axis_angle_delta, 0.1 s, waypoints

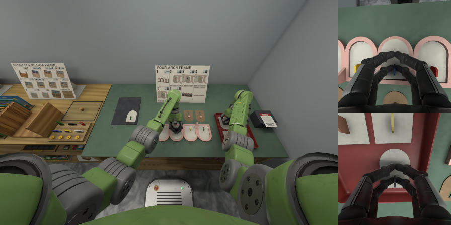R 547 -429 25, -3 0 -100, 0 100 0, 0, tips 18 -6 146, 18 8 146, -18 9 146, -18 -8 146. L 466 -51 41, -41 -9 -91, 1 99 -10, 0, tips 18 6 146, 18 -7 146, -18 -8 147, -18 8 147. Base. Head 0 54. Camera 108 -2 758, 58 0 -81, 0 -100 0

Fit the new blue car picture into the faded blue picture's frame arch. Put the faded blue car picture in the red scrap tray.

right position: 0.0 0.0 0.0; rotation: -0.61 -0.79 0.05 0.2; gripper: 1.6; thumb: 0.0 -1.0 0.0; index: 0.0 0.9 0.0; middle: 0.0 0.7 0.0; ring: 0.0 -0.8 0.0
left position: 0.4 0.2 -0.2; rotation: 0.89 -0.45 0.02 0.8; gripper: 0.0; thumb: 0.0 -0.3 -0.1; index: 0.0 0.4 -0.1; middle: 0.0 0.5 -0.2; ring: 0.0 -0.5 -0.2
base: 0.0 0.0 0.0
head: -0.2 -0.3
